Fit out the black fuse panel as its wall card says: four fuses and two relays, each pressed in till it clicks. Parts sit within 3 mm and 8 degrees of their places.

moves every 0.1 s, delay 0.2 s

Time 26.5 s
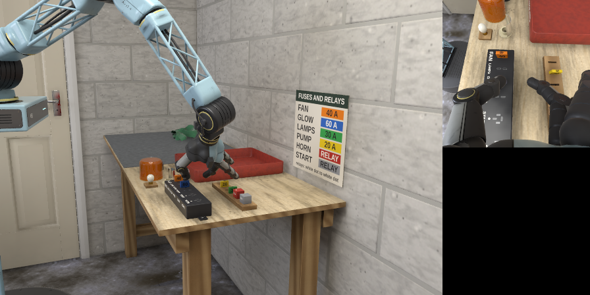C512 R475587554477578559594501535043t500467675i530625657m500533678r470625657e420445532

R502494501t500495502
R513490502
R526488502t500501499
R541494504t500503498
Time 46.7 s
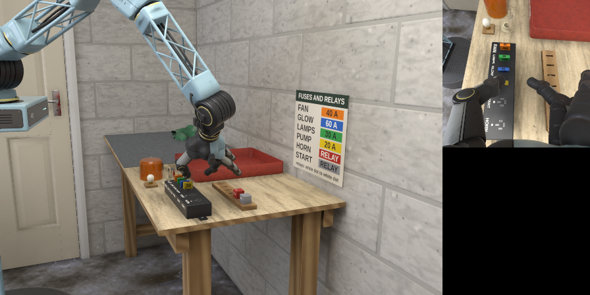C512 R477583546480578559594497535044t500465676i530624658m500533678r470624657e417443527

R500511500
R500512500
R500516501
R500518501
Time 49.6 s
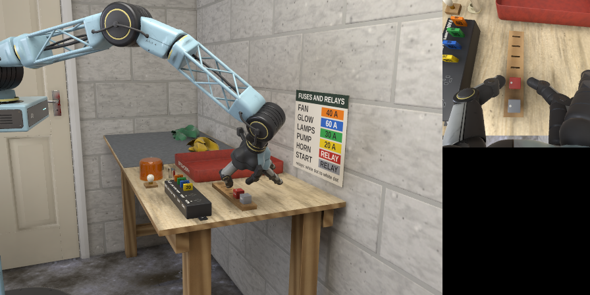C512 R510591546479577560593497536044t500466676i530624657m500533678r470625657e431474530

R500508501t500504499i500499501m500493498r500499501
R499513501t500501500i500501499m500499500r500499500
R499515500t500503500i500500499m500496500
R500514500t500508498i500495504m500489497r500497502
R500510500t500501500i500501500m500498500r500503497
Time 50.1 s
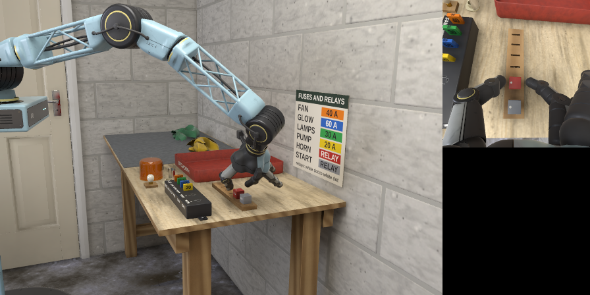C512 R510594546480577560594497535039t500467675i530624658m500529677r470624658e431476530

R500506501t500498501m500503501r500505496
Rr500509492
Rr500505496
Rt500499500r500504496
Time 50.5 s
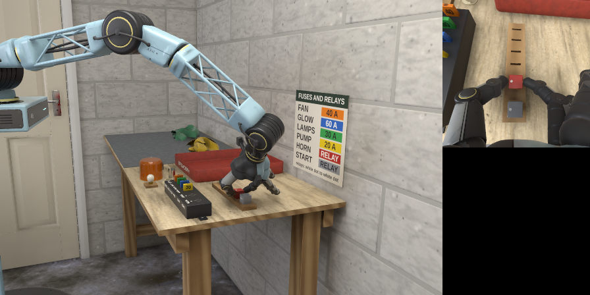C512 R510598546480577560594497535035t500469675i530624658m500528677r470620661e432480529

Rt500502500m500499500r500501498
Rt500505500m500495500r500501499
hold
Rt500505500m500496500
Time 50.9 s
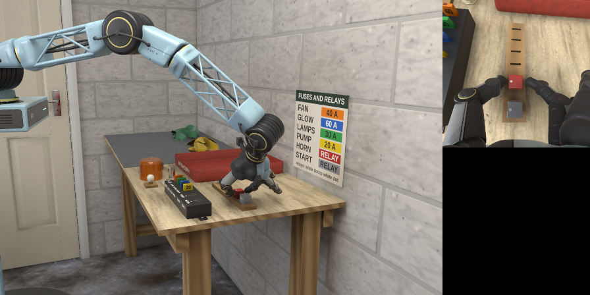C512 R510598546480577560594497535038t500468676i530624657m500529678r470624657e432480529

Rt500505500m500495500
Rt500505500
Rt500505500m500496500
Rt500501499m500498499
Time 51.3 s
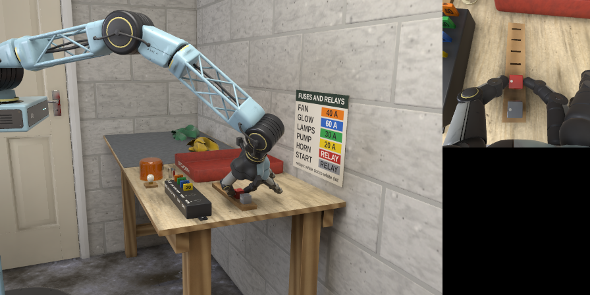C512 R510598546480577560594497535028t500473676i530624657m500524678r470625657e432480529

Rt500504498i500497503m500493497r500497503
Rt500507497i500493506m500488495r500493506
Rt500508497m500487495r500493506
Ri500492506m500488496r500492506
R500499500i500492506r500492506
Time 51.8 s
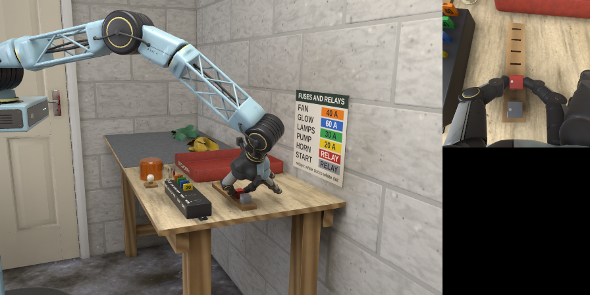C512 R510598546480577560594497535023t500475675i530620661m500522677r470621661e432480529

R500497500i500492506r500492506
R500494499i500492505r500492505
R499486499i500492505r500492505
R497478498i500492505r500492505
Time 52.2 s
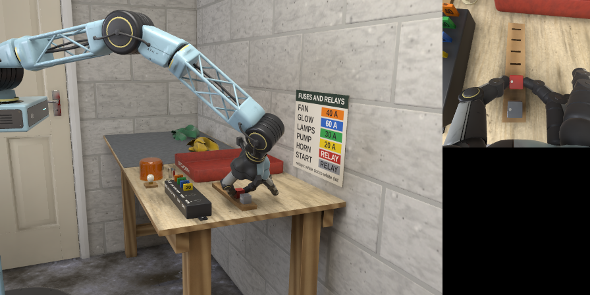C512 R510598546480577560594497535023t500476675i530611668m500522677r470612667e432479529

R491471493i500492505r500492505
R483469486e489466497
R474472478
R467478473
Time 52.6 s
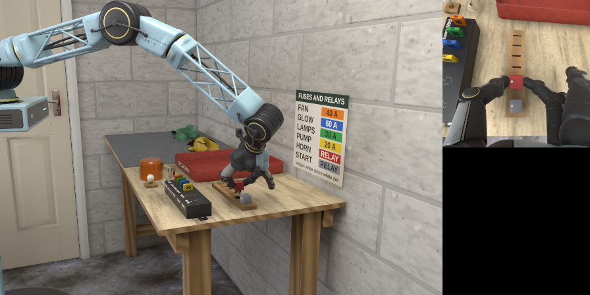C512 R507588544480578560594497535023t500476675i530602674m500522677r470602673e428468528

R463487468
R462494467
R464499470
R467501473
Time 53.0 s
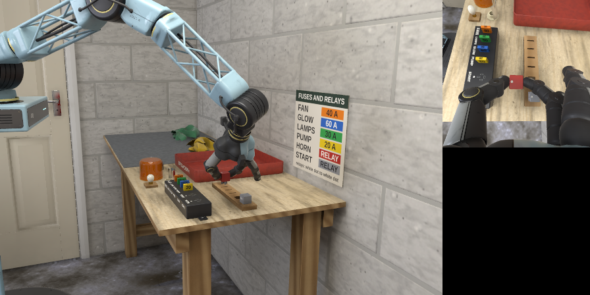C512 R494580533481578560594497535023t500476675i530600675m500522677r470600675e421455522

R473503477
R480507483
R488510490
R494512495
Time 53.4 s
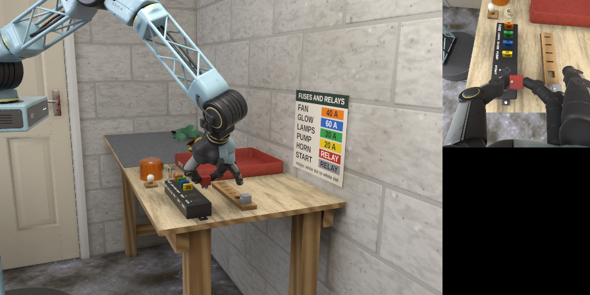C512 R481581522480577560594497535023t500476675i530600675m500522677r470600675e417451516

R498510498
R500506500
hold
R500500500
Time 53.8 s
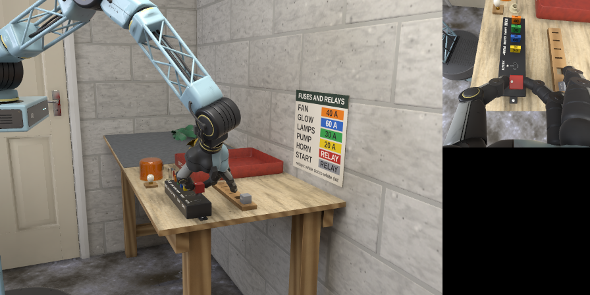C512 R479585520480577560594497535023t500476675i530600675m500522677r470600675e417453515

hold
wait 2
R498503500t500514495i500502498m500478492r500502498
R498505500t500524490m500465484
R498506500t500527488i500500499m500461480r500501499
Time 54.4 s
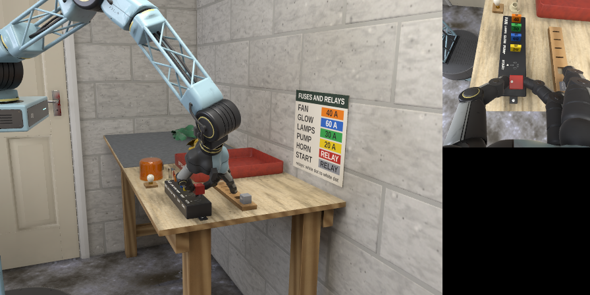C512 R479586520480577560594497535023t500476675i530600675m500522677r470600675e417453515

R500505500i500496502r500496502
R500505501i500495502r500495503
R500505501r500495502
R500507500i500497501m500461480
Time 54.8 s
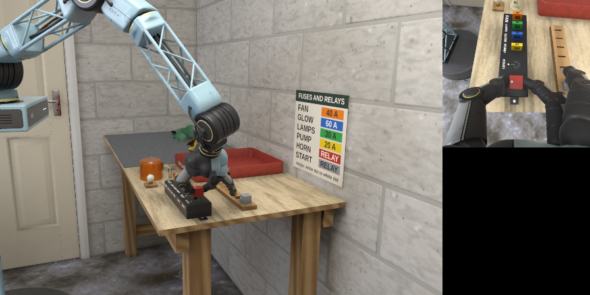C512 R478588520480577560594497535021t500477675i530600674m500521677r470600674e417454514

R500508500
R500507500
hold
hold
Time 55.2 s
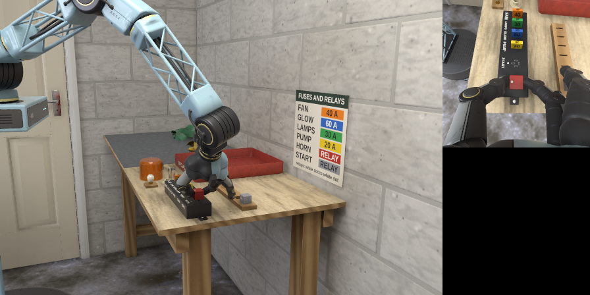C512 R478590520480577560594497535021t500477675i530595676m500521677r470595676e418456514

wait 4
R499503500t500514495m500479492
R499501500t500501500m500499500
Rt500499500m500500501
R500501501m500500499
Rt500499500m500500499
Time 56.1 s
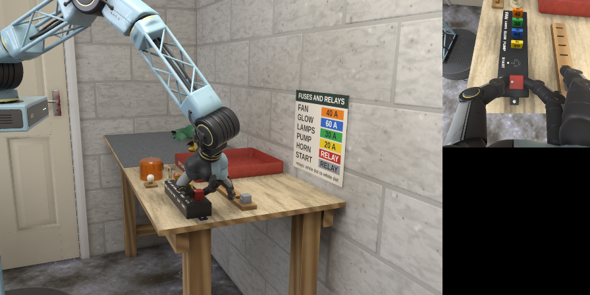C512 R478590520480577560594497535024t500476675i530595676m500523678r470595676e418456514

R500500501m500500499
Rt500495500i500502499m500504500r500502499e502500503
R500498500t500490500i500514493m500509501r500515492
R500491500t500490500i500520489m500509501r500517491
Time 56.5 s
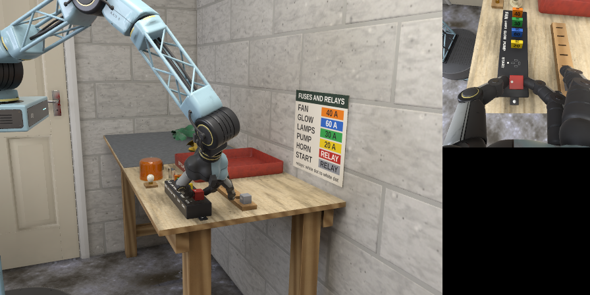C512 R478590520480577560594497535026t500474675i530595676m500524677r470595676e418456514

R501483500t500494501m500506501r500516490
R504480501i500515489r500515489
R509483503i500512491r500513490
R515489504r500509493
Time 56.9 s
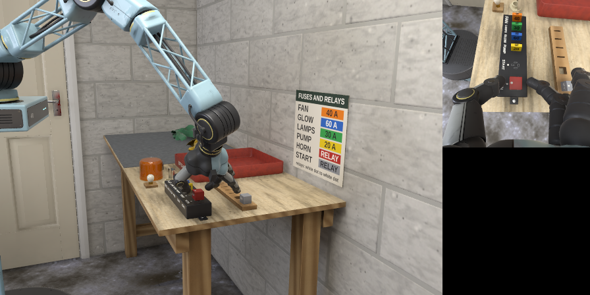C512 R478586520480577560594497535044t500465676i530613666m500532678r470612667e418454515

R519495506i500505496r500505496
R518501505
R514505504
R507507502r500501499
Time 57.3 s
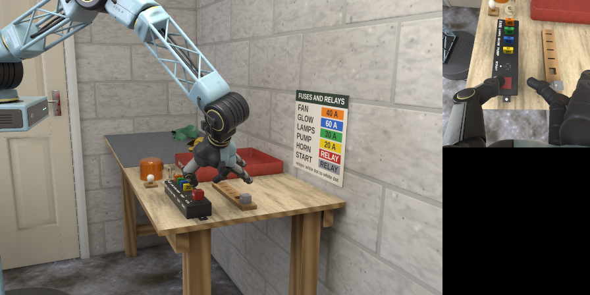C512 R486582522480577560594497535044t500465676i530624657m500533678r470624658e419455517

R502509501
R500511500
R500513500
R500516500
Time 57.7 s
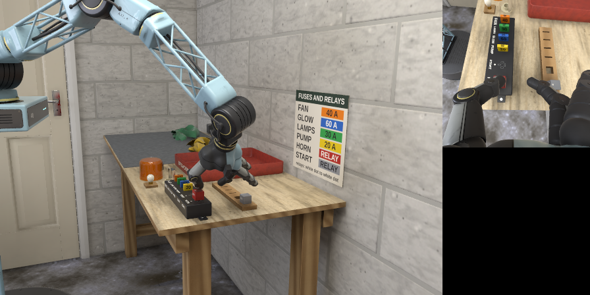C512 R487584523479577560594498535044t500466676i530624657m500533678r470624657e420458517

R500516500
R499516500
hold
hold
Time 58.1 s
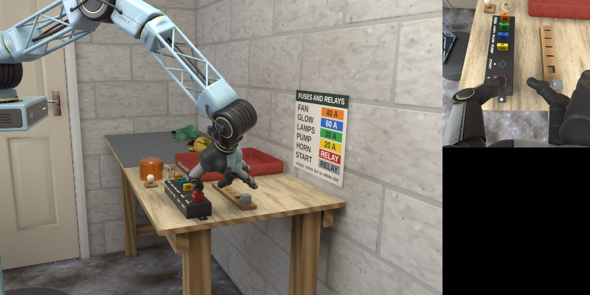C512 R487586523478577560594500535043t500466675i530624657m500533678r470624657e422460517

R500507500
R500500500t500498502
R500497500
R501495501
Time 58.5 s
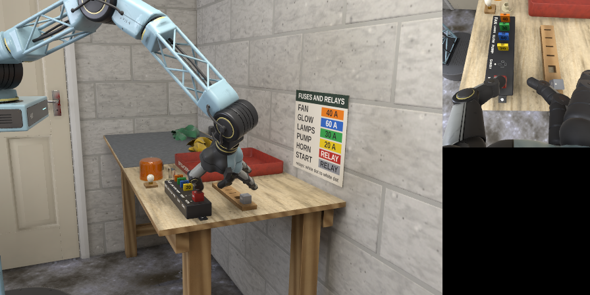C512 R488586523478577560594500535044t500465676i530624657m500533678r470624657e421460518

R511492505
R523490510
R536495516t500501499
R544501519501500500500e519535514
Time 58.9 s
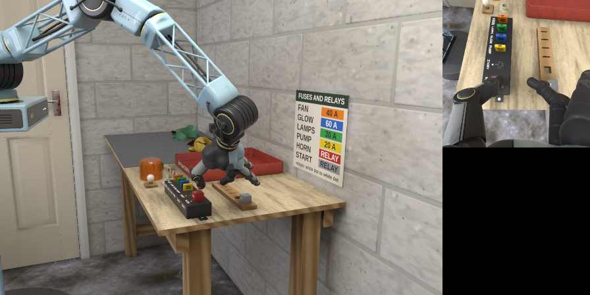C512 R490583524480577560594498535045t500464677i530624657m500533678r470624657e421458517

R546509520
R541514518
R528516513
R517516507
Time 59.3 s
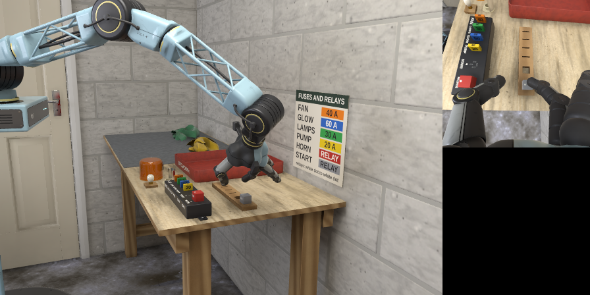C512 R508585531479577560594498535044t500465676i530624657m500533678r470625657e428471523

R508512503
R503508501
hold
hold
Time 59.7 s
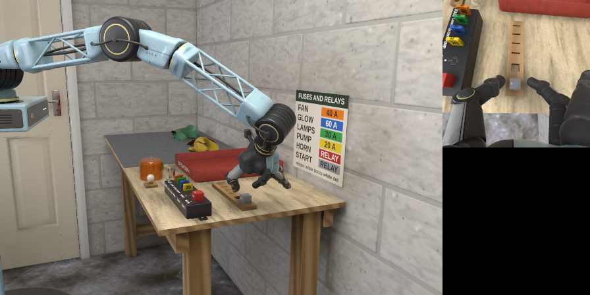C512 R515590534479577561594498535044t500465676i530624657m500533678r470625657e431485525

hold
hold
hold
R500503500t500501500m500499500
R500508500t500505499i500499501m500493498r500498502
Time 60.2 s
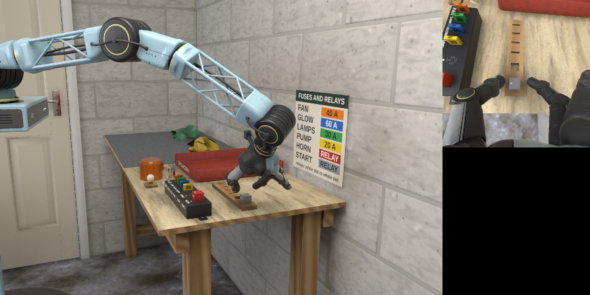C512 R515591534480577561594497535044t500465676i530624657m500533678r470625657e431485525

R500513500t500501500i500500499m500499500r500501500
R500516500t500503499i500499500m500495499r500499501
R500514500t500500501i500502498m500502501r500500499
R500510500i500505496
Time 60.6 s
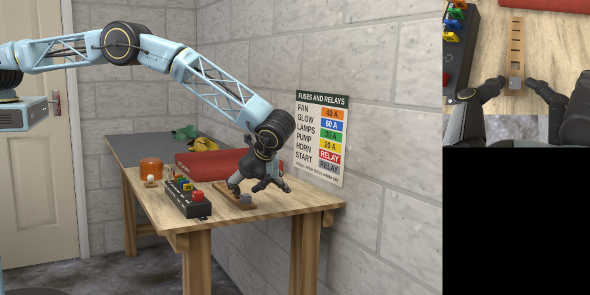C512 R515594534479577561594497535038t500468675i530623659m500529677r470625657e432487524

R499505500i500505496
Rr500503497
R500500500r500503497
Rr500503497
